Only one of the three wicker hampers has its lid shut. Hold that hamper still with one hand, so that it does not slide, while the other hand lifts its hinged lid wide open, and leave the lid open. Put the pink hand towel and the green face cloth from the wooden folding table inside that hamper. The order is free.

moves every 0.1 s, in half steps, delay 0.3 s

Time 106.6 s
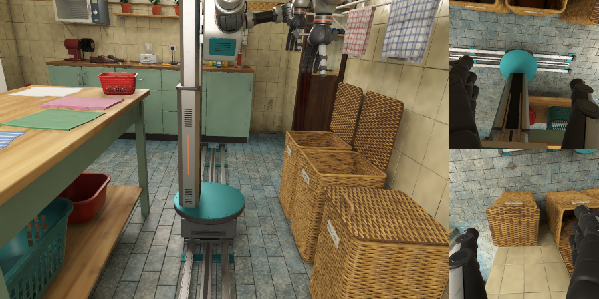C520 R578519509500600500499500600126t500425645i523574647m500574647r477574647e504430489 L586502630500600500501500400126t500576645i523426647m500426647r477426647e592454712

hold
R500502500 L500502500
R500508500e500508500 L500508500e500508500
R500516500e500516500 L500516500e500516500
R500524500e500526500 L500524500e500526500
R500532500e500532500 L500532500e500532500
R500538500e500538500 L500538500e500538500
R500544500e502542499 L502544499e500542500
R500552500e504544498 L500552500e500546500
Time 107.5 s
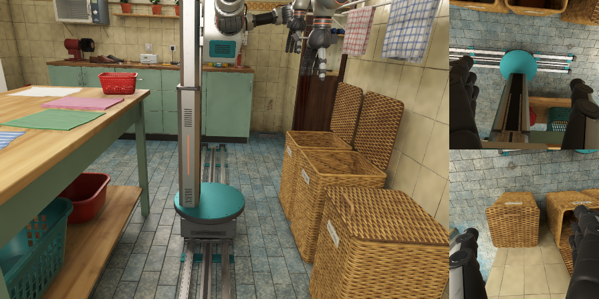C520 R578523509500600500499500600126t500425645i523574647m500574647r477574647e504433489 L586505630500600500501500400126t500576645i523426647m500426647r477426647e592458712

R500546500e502542499 L500546500e500544500
R500542500e500542500 L500542500e500542500
R500540500e500542500 L500540500e500540500
R500540500e500542500 L500540500e500540500
R500540500e500540500 L500540500e500540500
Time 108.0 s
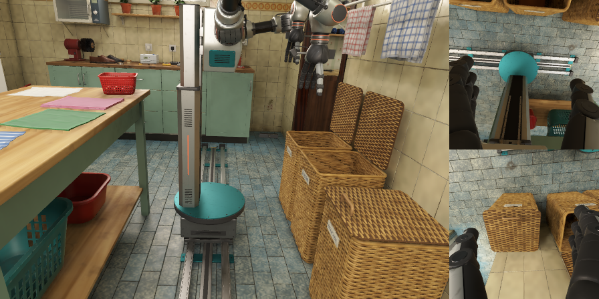C520 R578535509500600500499500600126t500425645i523574647m500574647r477574647e505444489 L586517630500600500501500400126t500576645i523426647m500426647r477426647e592469712

R500540500e500540500 L500540500e500540500
R500540500e500540500 L500542500e500540500
R500540500e500540500 L500540500e500540500
R500538500e500540500 L500538500e500540500
R500538500e500538500 L500536500e500538500
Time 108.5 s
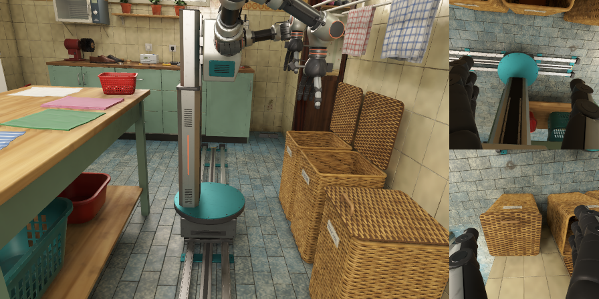C520 R578546509500600500499500600126t500425645i523574647m500574647r477574647e505456489 L586529630500600500501500400126t500576645i523426647m500426647r477426647e592480712

R500538500e500538500 L500538500e500538500
R500538500e500538500 L500538500e500538500
R500538500e500538500 L500538500e500538500
R500538500e500538500 L500538500e500538500
R500538500e500538500 L500538500e500538500
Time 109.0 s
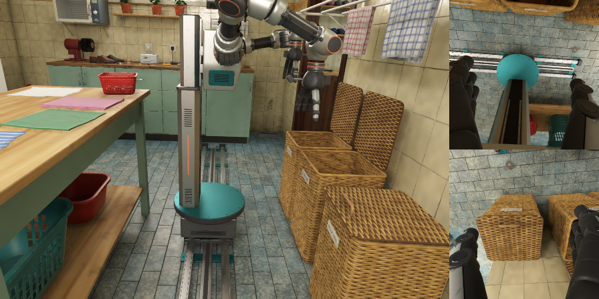C520 R578556509500600500499500600126t500425645i523574647m500574647r477574647e505466489 L586538630500600500501500400126t500576645i523426647m500426647r477426647e592491712

R500538500e500538500 L500538500e500538500
R500536500e500538500 L500538500e500538500
R500536500e500538500 L500536500e500538500
R500536500e501536502 L500536500e500536500
R500538500e501538502 L500538500e500538500
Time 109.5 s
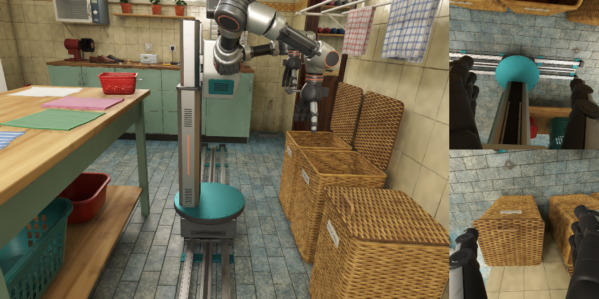C520 R578567509500600500499500600126t500425645i523574647m500574647r477574647e505477489 L586550630500600500501500400126t500576645i523426647m500426647r477426647e592501712

R500540500e500540500 L500540500e500540500
R500540500e500540500 L500540500e500540500
R500542500e500540500 L500540500e500540500
R500542500e500542500 L500540500e500540500
R500542500e500542500 L500542500e500542500
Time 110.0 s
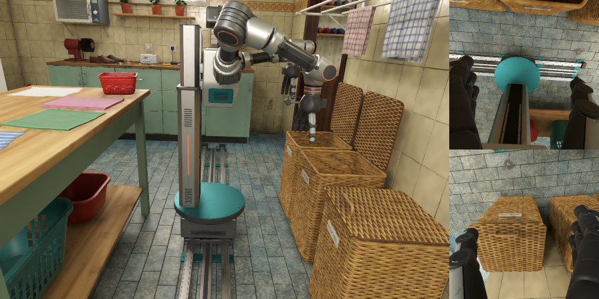C520 R578578509500600500499500600126t500425645i523574647m500574647r477574647e505487489 L586560630500600500501500400126t500576645i523426647m500426647r477426647e592512712

R500540500e500542500 L500542500e500542500
R500538500e500540500 L500540500e500540500
R500536500e500538500 L500536500e500538500
R500532500e498536501 L500532500e500536500
R500526500e497534503 L500526500e498532501
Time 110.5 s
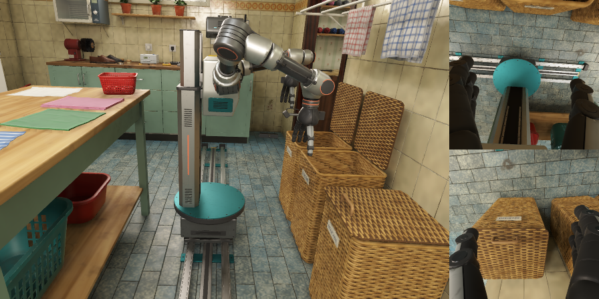C520 R578589509500600500499500600126t500425645i523574647m500574647r477574647e505499489 L586571630500600500501500400126t500576645i523426647m500426647r477426647e592523712

R500518500e497524503 L500518500e498522501
R500510500 L500510500
hold
hold
hold
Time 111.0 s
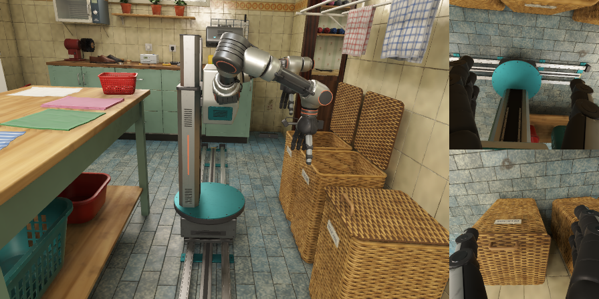C520 R578597509500600500499500600126t500425645i523574647m500574647r477574647e504508489 L587579630500600500501500400126t500576645i523426647m500426647r477426647e592532712

B500499499
B500495493
B500487480
B500476466
B501466453
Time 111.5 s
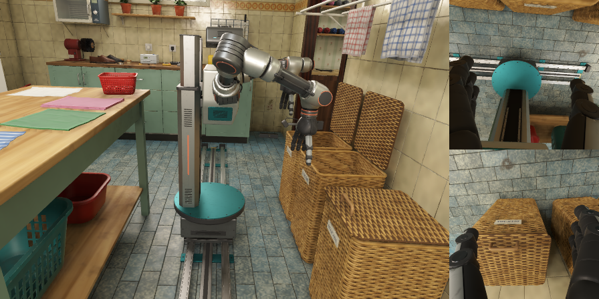C520 R578597509500600500499500600126t500425645i523574647m500574647r477574647e504508489 L587580629500600500501500400126t500576645i523426647m500426647r477426647e592532712

B503459442
B505453434
B507450429
B510448427
B513450428
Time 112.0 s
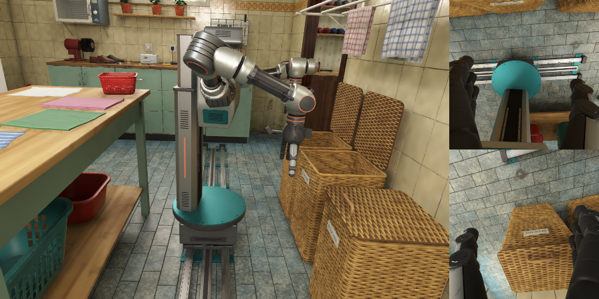C520 R556597479500600500515500599126t500425645i523574647m500574647r477574647e483508474 L584580596500600500485500401126t500576645i523426647m500426647r477426647e602532682

B515453431
B515459437
B515466447
B513474458
B509483471
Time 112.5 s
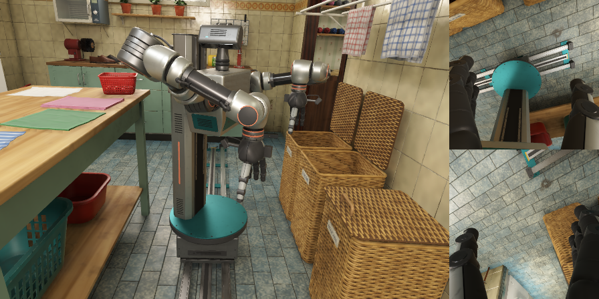C520 R516597437500600500541500591126t500425645i523574647m500574647r477574647e444508451 L575580542500600500459500409126t500576645i523426647m500426647r477426647e614532620

B505492485
hold
hold
hold
hold
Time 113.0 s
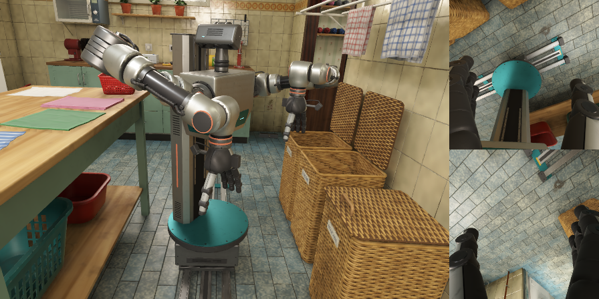C520 R498598422500600500551499586126t500425645i523574647m500574647r477574647e424508445 L568580520500600500449500414126t500576645i523426647m500426647r477426647e616532588

Lt500499500i500501500m500501500r500501500
R502502504504494494500 L502502495498494496500t500494500i500506500m500506500r500506500
R501506508507486486500 L502504488498488490500t500488500i500512500m500512500r500512500
R500510511511480480500 L502508484497484486500t500489500i500511500m500511500r500511500
R503514512512476478500 L502510484496482484500t500490500i500511500m500511500r500511500
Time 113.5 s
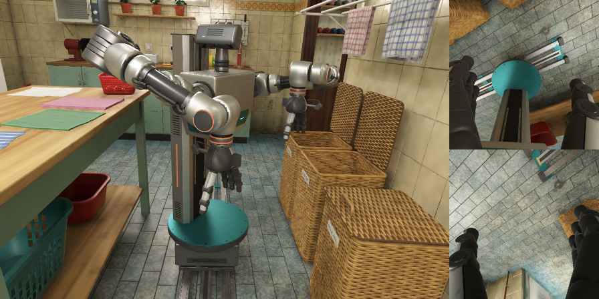C520 R498597423500600500551500586126t500425645i523574647m500574647r477574647e424508445 L568580521500600500449500414126t500575645i523426647m500426647r477426647e616532588

R509518511512476476500 L505514485494478485500t500493500i500511500m500511500r500511500
R513520510510476477500 L507520486493478483500t500494500i500510500m500510500r500510500
R515522509509476475500 L508524488493478483500t500494500i500504500m500504500r500504500
R516526508508476473500 L506526489491478482500t500493500i500503500m500503500r500503500
R521530509508476471500 L508532493489478483500t500501500
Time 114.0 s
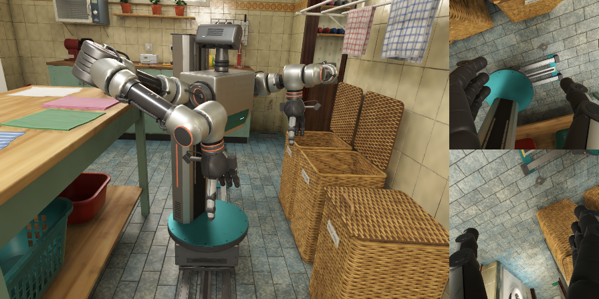C520 R500600426517598511533484593126t500425645i523574647m500574647r477574647e416517446 L570582517512599497463502407100t500561646i523443647m500443647r477443647e613529584

R525532507508478471500 L509536494489478483500t500490501i500509500m500509500r500509500
R531536507506478472500 L511542495489476483500t500498499i500501500m500501500r500501500
R535540505505478470500 L512546497488476481500t500492500i500503500m500503500r500503500
R540542503505480470500 L513550501486476482500t500500499i500497500m500497500r500497500
R546546501502480469500 L512554504484476481500
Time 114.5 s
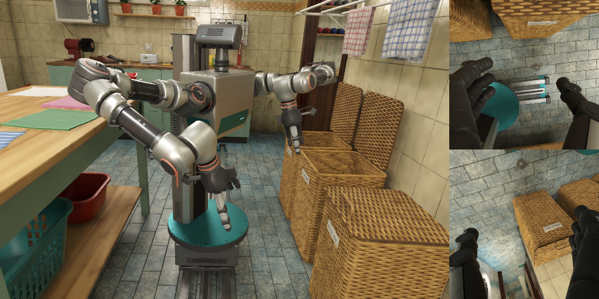C520 R506608429538588527503470595126t500425645i523574647m500574647r477574647e412528444 L573591514530595493486497401083t500554646i523452647m500452647r477452647e611528580

R553550502500480468500 L515562505482474482500
R557552503500482468500 L516566508482474482500
R563556500501484470500 L517568510481476480500
R567558501501486470500 L517570510479476480500
R572558501499486470500 L518574512477476481500
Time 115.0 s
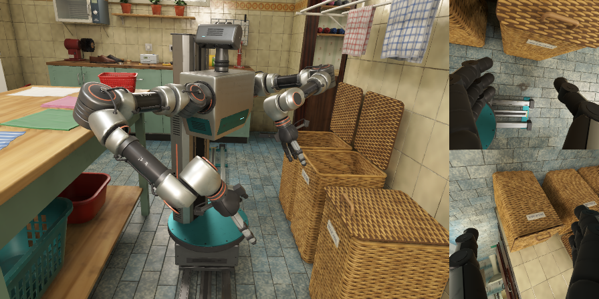C520 R518619430554575538477469593126t500425645i523574647m500574647r477574647e416542438 L576604515547588490506485401084t500552645i523450647m500450647r477450647e608531575

R576558501498488473500 L519576514477478481500
R582558501498490473500 L519576514477480481500
R584558500498492475500 L519576514475480482500
R590556502497494477500 L519576514474480483500
R592556504497494477500 L519574514474480483500
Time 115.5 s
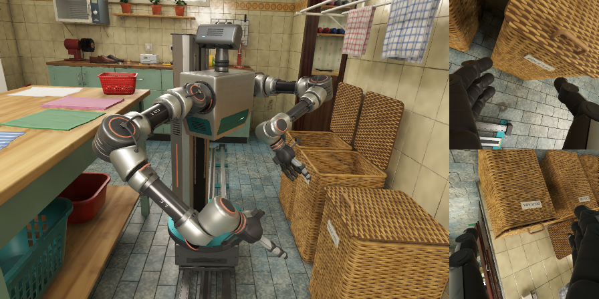C520 R539636431567556548455479587126t500425645i523574647m500574647r477574647e429562431 L582626518566573486524461411084t500552645i523450647m500450647r477450647e605542568

R595552505496494480500 L520572511474482485500
R595550507497496482500 L519568510474484485500
R599544509498498486500 L519564510472486483500e477564490
R600542511499498487500 L518562508472488483500e475560491
R600538511497498488500 L517556504472488485500
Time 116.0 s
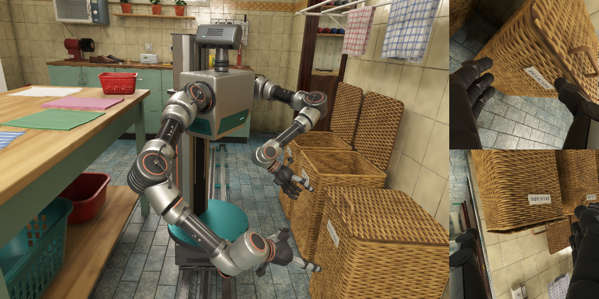C520 R564650432574542553446491583126t500425645i523574647m500574647r477574647e450586431 L588646522580557483530437429084t500552645i523450647m500450647r477450647e601561563

R600536513496500491500 L516552502475488486500
R593530516498500494500 L514542498476490488500
R585522517498500494500 L512534497478492489500
R569514515 L509526496481494490500
R552510511499500498500 L507518497486498493500
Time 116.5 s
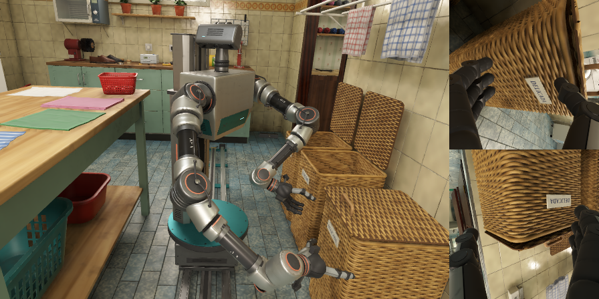C520 R591661436577534554443498582126t500425645i523574647m500574647r477574647e477603439 L593661523590540481526417451084t500552645i523450647m500450647r477450647e594578562

R530504505 L504508498492500497500
L502502499497500499500
hold
hold
hold
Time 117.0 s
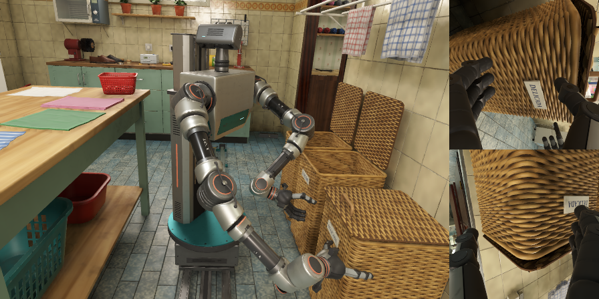C520 R605664439577533555442500582126t500425645i523574647m500574647r477574647e496608447 L596666522593531480522410463084t500552645i523450647m500450647r477450647e590586562

hold
hold
L501502502
hold
L500500500
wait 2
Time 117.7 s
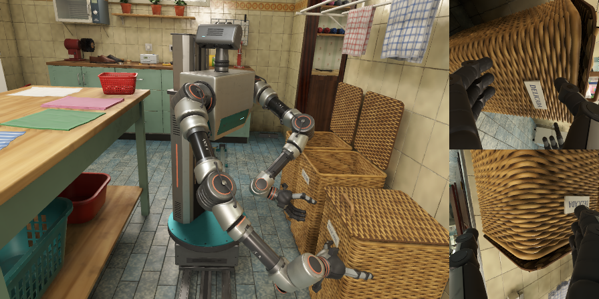C520 R605664439577533554442500582126t500425645i523574647m500574647r477574647e496608447 L596666522593531480522410463084t500552645i523450647m500450647r477450647e590586562

R516498519t500505500i500495500m500495500r500495500 L515498500
R534496540t500511500i500489500m500489500r500489500 L532494500
R540494546502502499500t500511500i500489500m500489500r500489500 L537494500
R536494541t500510499i500489499m500489499r500489499e512498504 L530494501500498500500
R527494534t500507499i500489499m500489499r500489499e511496500 L524494501
R521496524t500506500i500489500m500489500r500489500 L517496500
R512498513t500506500i500488500m500488500r500488500
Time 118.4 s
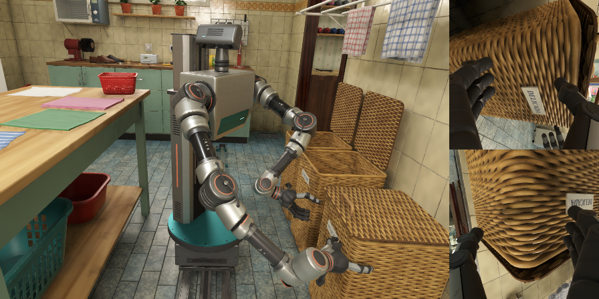C520 R610663444577533554442500582116t500432646i523565647m500565647r477565647e498608449 L600665522593531480522410463084t500552645i523450647m500450647r477450647e593584564

Rt500507499i500489500m500489500r500499500
Rt500508500i500495500m500495500 L500500500
Rt500498500i500501500m500501500r500497501
Rt500500501i500500501m500498500r500494501
Rt500502501i500499500r500493501
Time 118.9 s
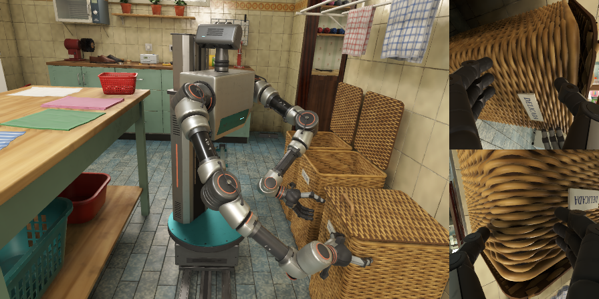C520 R615662451578532554443500582087t500443645i523547647m500547647r477554646e499608449 L604664522593531481522410463084t500552645i523450647m500450647r477450647e595583565

R500500500500500500500r500494501
Rr500495501
Rt500505500i500496500m500495500r500491500
Rt500507500
R500500500500500500500
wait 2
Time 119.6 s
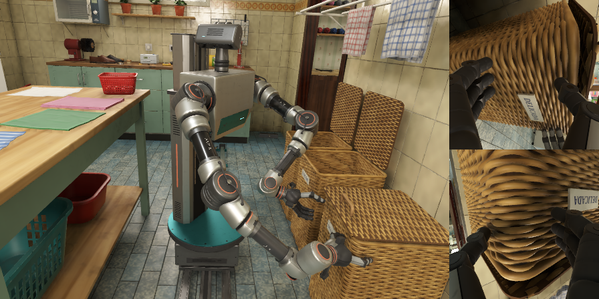C520 R615662451577532555442500582085t500443645i523544647m500545646r477553646e499608449 L605664522593531481522410463084t500552645i523450647m500450647r477450647e595583565

hold
L503498501
L509494501
L514490498
L512484497
L506478500
L504474500
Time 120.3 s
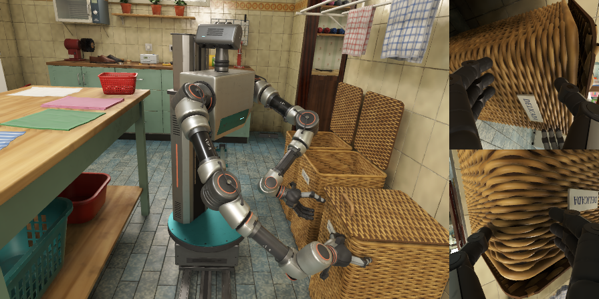C520 R614662450577532555442500582082t500445645i523541647m500544646r477551646e499608449 L605664522593531480522410463084t500552645i523450647m500450647r477450647e596582565

L504474498
L503472497
L504466490t500503500
L508454477501500502500t500505500
L512442465502500504500t500506500
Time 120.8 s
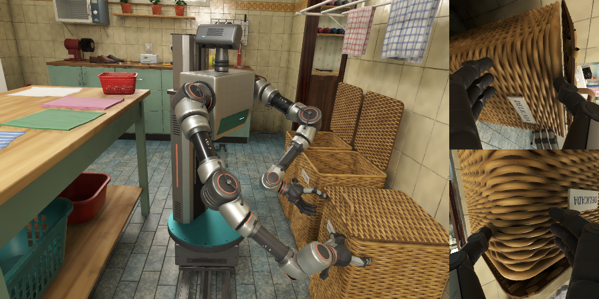C520 R614662450577532555442500582082t500445645i523541647m500544646r477551646e499608449 L607658522593531480522410463082t500550645i523450647m500450647r477450647e598577565

L516426455503498503500t500506499
L522414448503498503500t500506499
L528406447502498506500
L534402452502498506500t500505499
Rt500507500i500497500m500495500r500491501 L541398462504498505500e509408507
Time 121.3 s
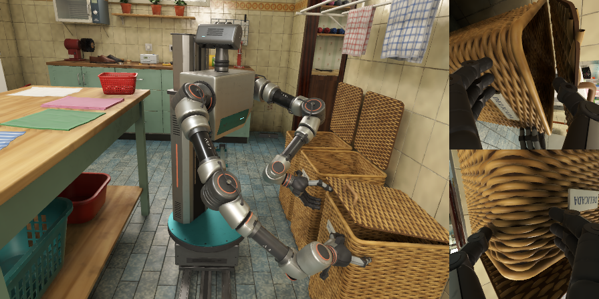C520 R614662450577532555442500581081t500445645i523541647m500544646r477551646e499608449 L609645515593533481524411462082t500550645i523450647m500450647r477450647e600567564

L543396474504498505500t500504499e503394507
L547396483502498506500e512404525
L553398487502498506500e520422539
L563402490502498506500e520430544
L567406490504498505500t500504500
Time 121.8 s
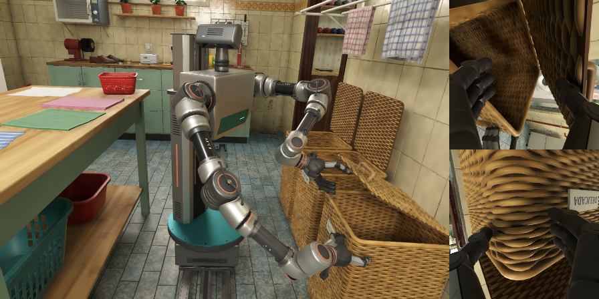C520 R614662450577532555442500581080t500446645i523540647m500543646r477551646e499608449 L617622505591537484528413460085t500553645i523449647m500450647r477450647e603544566

L573412490504498505500
L581418491
L587424491502500504500
L589432490502500506500
L595440489502498506500t500503500
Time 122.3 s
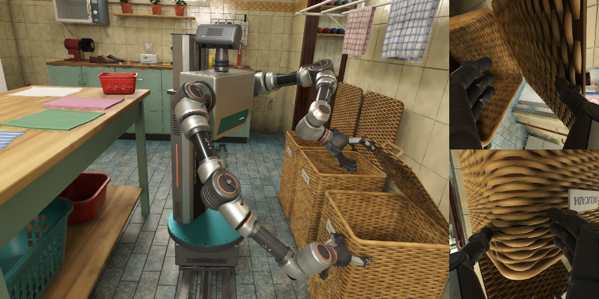C520 R614662450577532555442500581079t500447645i523539647m500543646r477551646e499608449 L634593502589543487534416457084t500552644i523449647m500450647r477450647e608526577

L598446491504498505500
L599456490503500503500
L595464489502500504500
L586474493502500504500
L573482494502500504500
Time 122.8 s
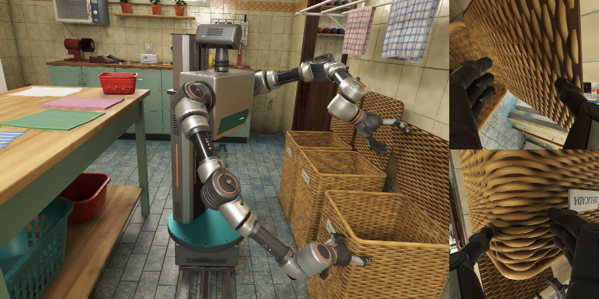C520 R614662450577532555442500581079t500447645i523539647m500543646r477551646e499608449 L659575500587548490539419455085t500553645i523449647m500450647r477450647e611521584

L553490493t500501501
L537494496500500500500
L519496499
L506500500t500500499
Lt500500499
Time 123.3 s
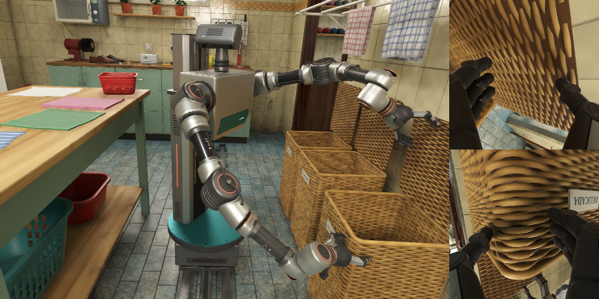C520 R614662450577532555442500581079t500447645i523539647m500543646r477551646e499608449 L680568498586551491542422454086t500554645i523450647m500450647r477450647e611525583

hold
hold
Lt500500501
R503494501t500502500m500498500r500496500 L496498500t500494501i500505500m500505500r500505500
R499480498501504502500t500501500m500501500r500500501 L483494500t500488500i500510500m500510500r500510500
R494462491499504503500t500499500i500501500r500501500 L467486503501500502500t500488500i500511500m500511500r500511500
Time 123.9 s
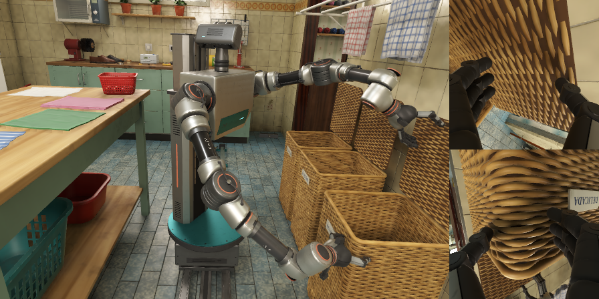C520 R614662450577532555442500581079t500447645i523539647m500543646r477551646e499608449 L682568498586551491542422454085t500553645i523450647m500450647r477450647e611526582

R485444484495502504500t500498500i500502500m500502500r500501500 L451480507502502504500i500510500m500504500r500504500
R479432480487502510500t500497500i500503500m500503500r500502500 L438476512503504507500t500494500i500505500m500505500r500505500
R479416480478502515500t500497500i500509500m500508500r500504500 L426472515505506511500t500505500i500500499m500501500r500501500
R481404484473500519500t500499500i500512500r500501500 L418468521506506515500t500495499i500506499m500508499r500508499
R483396490472500520500t500501500r500499500 L413466525507508517500t500498500i500501500m500502500r500502500
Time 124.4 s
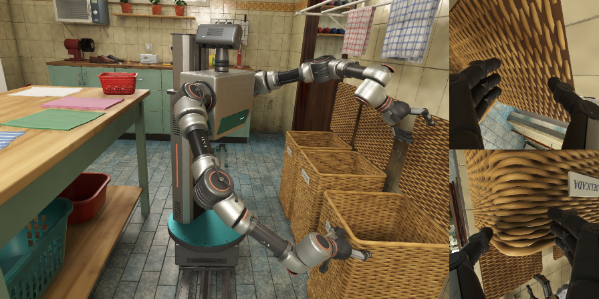C520 R612655449577534553443501582080t500446645i523539647m500544646r477552646e494603443 L676565498585552491542422454065t500543645i523460647m500460647r477460647e611522584

R488394496472498520500t500502500r500497500 L412466527508510519500t500492499i500503500m500503499r500503499
R493392503472498522500i500502500 L413468529508510520500t500481497i500508499m500509499r500509499
R496392506472498522500 L415470530508510520500t500499500i500499500m500499500r500499500
R500392511474498521500t500501500e527368493 L420472531508510520500e500484517
R502392514475496523500 L424474531508512520500e501482530
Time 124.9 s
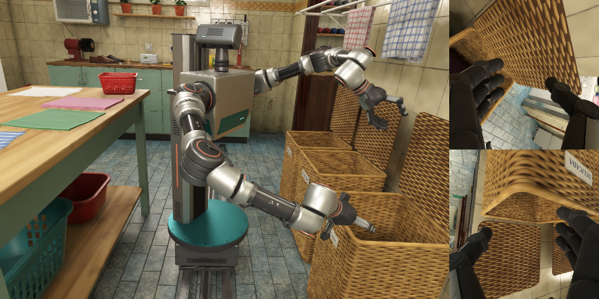C520 R607627445570560540443513581088t500446645i523551647m500551646r477553646e486575427 L651556504576564487549432446055t500538645i523465646m500465646r477465646e612513593

R503392518475496523500 L428478531506512521500e499480530
R502394521477498522500 L430480530506512521500
R502394525477496522500 L433484527506514521500
R502394527477496522500 L439486525506514521500
R501396530477496522500 L444490523505514522500
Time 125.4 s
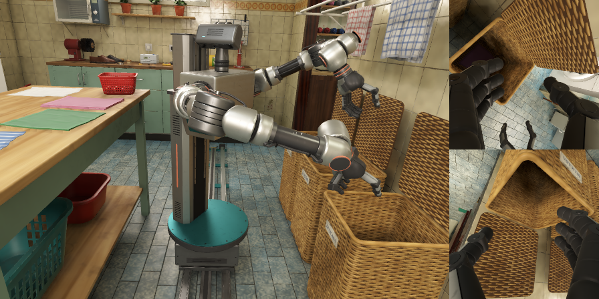C520 R607598449556579524439521576087t500447645i523552647m500551646r477552646e492541426 L629550512562577484553444436056t500537645i523464646m500464647r477464647e611506602

R496396534479496522500 L448496521505516522500
R495398535481496523500e536416550 L454500519505516522500
R494408533482496520500 L462502513505514522500
R493420531483498518500 L471506509503512518500
R491436525486498514500 L479508506502510514500
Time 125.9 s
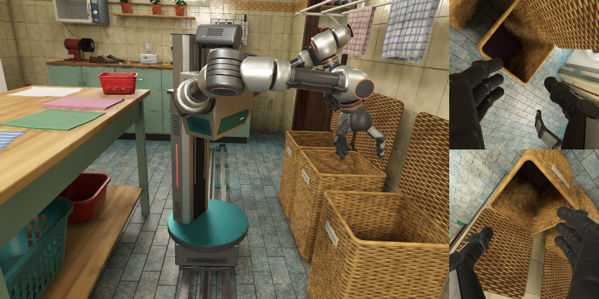C520 R606570456540591507432524570087t500447645i523552647m500551646r477552646e500517435 L613547518543588480553458426056t500538645i523464646m500464647r477464647e613506608

R493450520490498513500 L484506504503508512500
R495466513495498509500 L490504502501506508500
hold
hold
hold
